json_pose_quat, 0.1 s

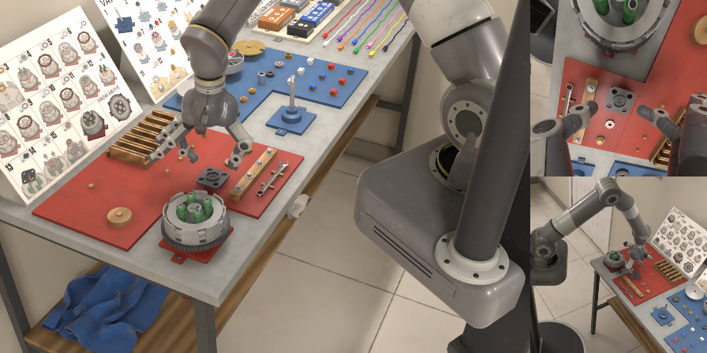R 566 178 86, 2 1 -100, 71 71 2, 65, tips 0 -47 173, 30 119 162, 0 41 171, -30 125 157. Base. Camera -366 689 862, 65 -45 -61, -57 -82 1
{"arm": {"position": [0.566, 0.178, 0.086], "rotation": [0.007, 0.383, 0.924, 0.010], "gripper": 0.065, "thumb": [0.000, -0.047, 0.173], "index": [0.030, 0.119, 0.162], "middle": [0.000, 0.041, 0.171], "ring": [-0.030, 0.125, 0.157]}, "base": [0.000, 0.000, 0.000]}

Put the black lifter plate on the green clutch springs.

{"arm": {"position": [0.568, 0.176, 0.083], "rotation": [0.007, 0.407, 0.913, 0.010], "gripper": 0.057, "thumb": [0.000, -0.042, 0.166], "index": [0.030, 0.124, 0.156], "middle": [0.000, 0.038, 0.165]}}
